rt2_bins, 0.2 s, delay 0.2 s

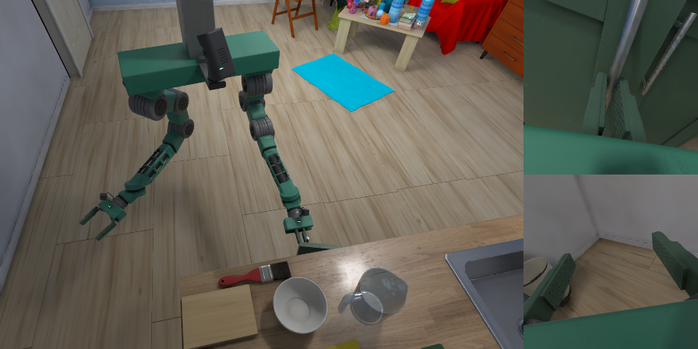R 264 -597 177, 49 -85 -19, -87 -50 0, 104. L 686 183 225, 98 -18 -13, -18 -98 0, 12. Base. Camera 1129 -215 1333, -59 26 -76, 37 93 3

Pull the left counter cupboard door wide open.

0 128 128 128 128 128 128 0 103 155 128 128 127 120 255 128 128 128
